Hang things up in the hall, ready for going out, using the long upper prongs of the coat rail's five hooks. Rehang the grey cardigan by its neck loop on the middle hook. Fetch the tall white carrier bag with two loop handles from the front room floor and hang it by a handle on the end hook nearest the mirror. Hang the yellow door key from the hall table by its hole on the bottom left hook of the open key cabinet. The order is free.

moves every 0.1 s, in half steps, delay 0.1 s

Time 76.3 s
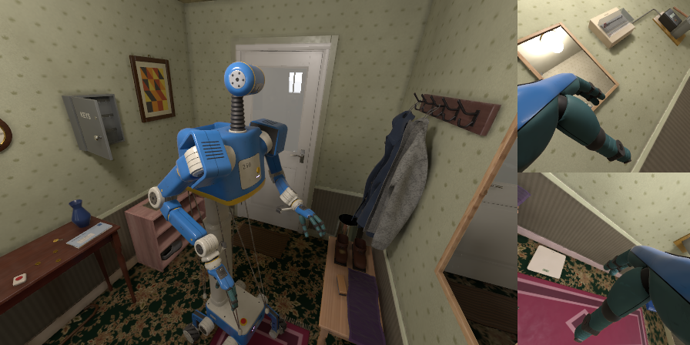C524 R476701388498600497570500429096t515488623i521606624m504606625e401627450 L569657430533577445461564566091t515506625i521400625m504401626e540644555

B500500445
B500500441
B500500438
L502504498 B500500436
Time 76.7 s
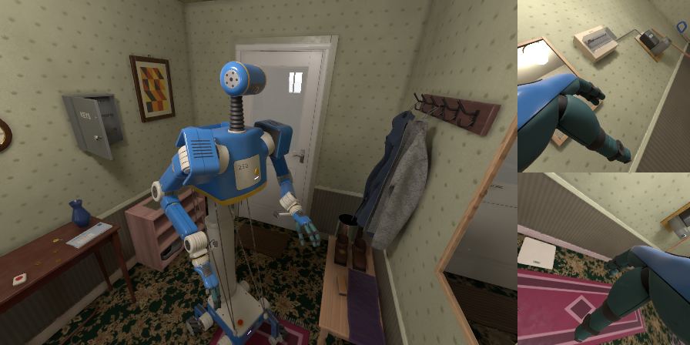C524 R461701389497600497557500418096t515488623i521606624m504606625e397627463 L560657415524577440472564571091t515506625i521400625m504401626e551644543

B500500433
B500500430
B500500427
B500500425
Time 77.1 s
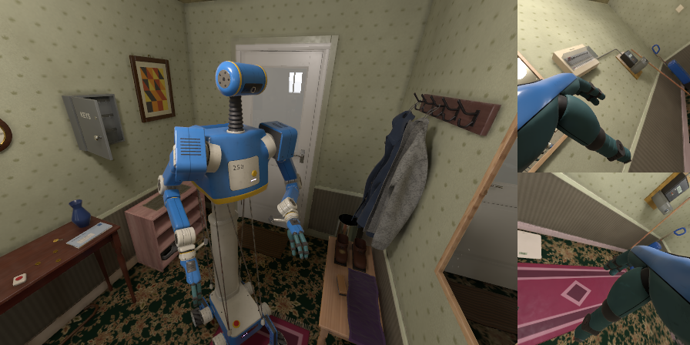C524 R443701393497600498540500408096t515488623i521606624m504606625e396627478 L545657400511577437487564575091t515506625i521400625m504401626e562644528

B500500423
B500500421
B500500419
B500500417
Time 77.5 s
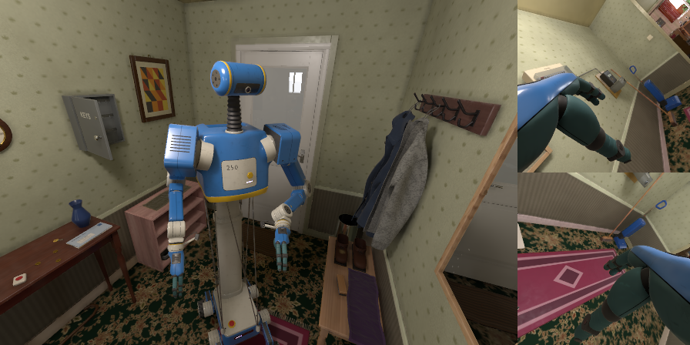C524 R425701403496600499518500402096t515488623i521606624m504606625e397627496 L526657386497577436504564576091t515506625i521400625m504401626e571644507

B500500415
B500500413
B500500411
B500500411
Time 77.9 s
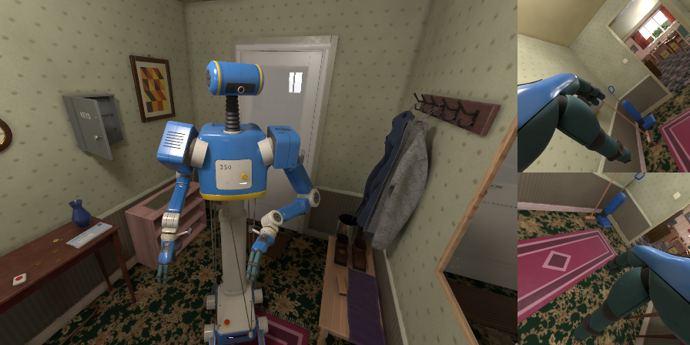C524 R407701418496600500494500400096t515488623i521606624m504606625e404627514 L501657376481577438523564573091t515506625i521400625m504401626e574644483

B500500410
B500500410
B500500410
B500500409
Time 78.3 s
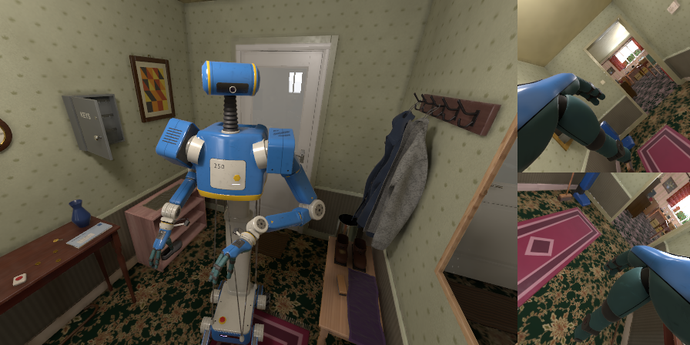C524 R394701437496600501468500405096t515488623i521606624m504606625e415627531 L474657373466577445541564565091t515506625i521400625m504401626e572644457

B500500408
B500500406
B500500408
B502500409
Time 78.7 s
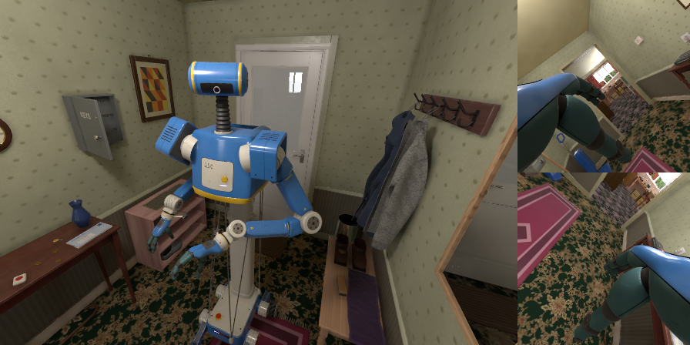C524 R383702460497600502444500417096t515488623i521606624m504606625e433626547 L443658376453577457557564552091t515506625i521400625m504401626e565643434

B501500409
B500500410
B499500409
B499500412
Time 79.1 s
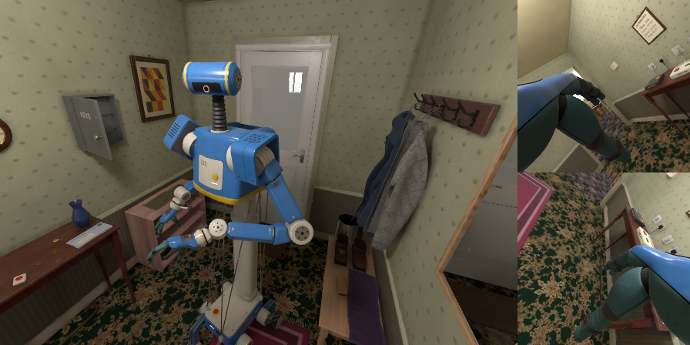C524 R383701485497600502424500435096t515488623i521606624m504606625e455624554 L419657389443577470568564535091t515506625i521400625m504401626e553641413

B499500413
B500500414
B500500414
B500500416
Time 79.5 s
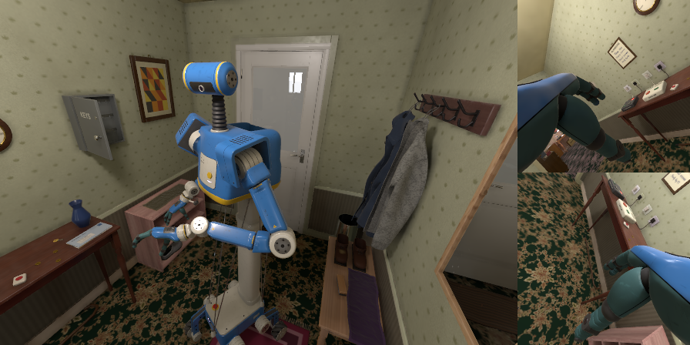C524 R387701507498600503410500456096t515488623i521606624m504606625e475625557 L399657405438577486575564516091t515506625i521400625m504401626e534641396

B500500419
B500500421
B500500423
B500500425
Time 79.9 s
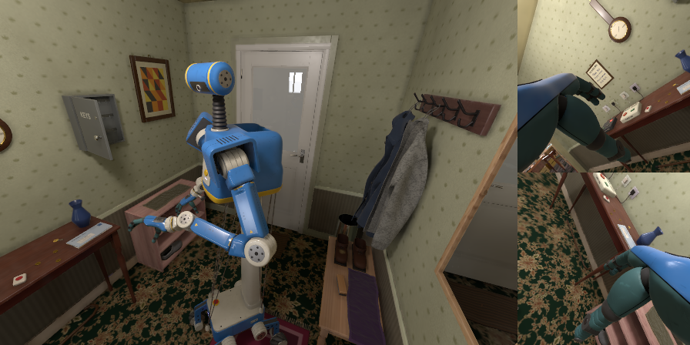C524 R396701527499600504402500478096t515488623i521606624m504606625e493625555 L383657426436577501577564498091t515506625i521400625m504401626e512641384

B500500428
B500500431
B500500433
B500500436
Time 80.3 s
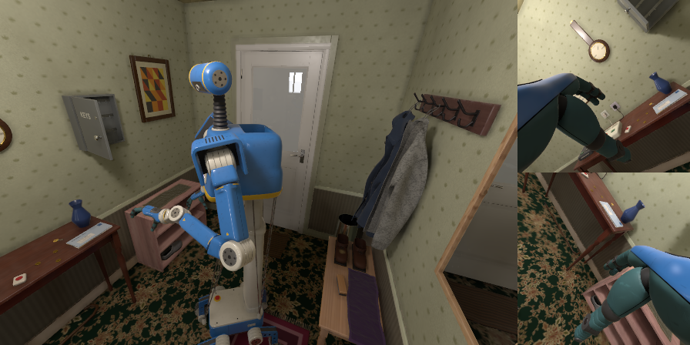C524 R408701542500600504400500499096t515488623i521606624m504606625e509625549 L374657446437577514575564483091t515506625i521400625m504401626e491641379

B500500439
B500500443
B500500445
B500500449
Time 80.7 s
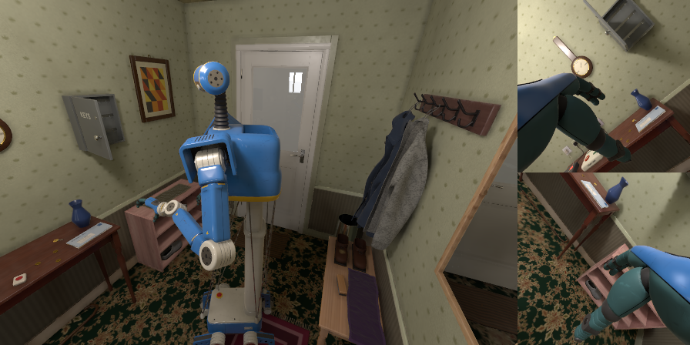C524 R420701553500600504401500516096t515488623i521606624m504606625e521625542 L370657464441577525570564470091t515506625i521400625m504401626e473641377

B500500452
B500500456
B500500460
B500500463
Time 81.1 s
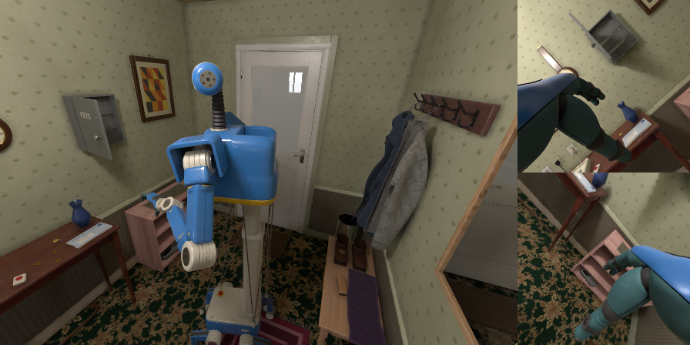C524 R429701559501600504404500529096t515488623i521606624m504606625e530624536 L367658477445577533566564461091t515506625i521400625m504401626e459642380

B500500466
B500501469
B500502473
B500502477
